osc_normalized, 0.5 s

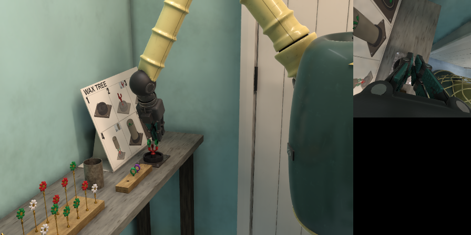R 565 -429 103, -15 -43 -89, -94 34 -1, 8. Camera 461 1006 608, 2 -95 -30, -100 -2 -2

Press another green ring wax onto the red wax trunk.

[0.003, -0.003, -0.003, -0.004, 0.000, -0.001, 0.59]
